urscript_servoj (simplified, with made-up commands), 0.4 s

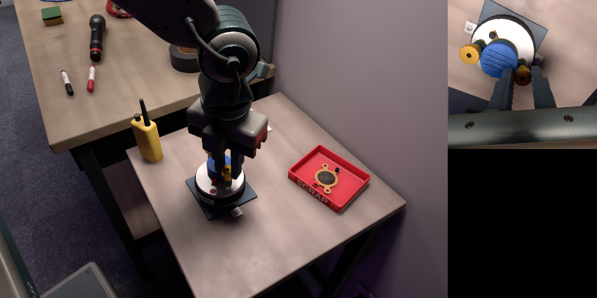R joints -1 27 -22 111 15 44 132, 508 -132 99, 1 0 -100, 32 -95 0, 20. Torso joints 360. Base. Camera 281 -396 511, 44 53 -73, 75 -66 -2
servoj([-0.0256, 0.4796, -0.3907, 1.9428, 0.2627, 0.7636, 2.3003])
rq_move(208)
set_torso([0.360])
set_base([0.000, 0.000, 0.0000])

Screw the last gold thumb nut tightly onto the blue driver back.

servoj([0.0136, 0.4715, -0.3427, 1.9457, 0.2304, 0.7583, 2.1292])
rq_move(184)
set_base([0.000, 0.000, -0.0001])
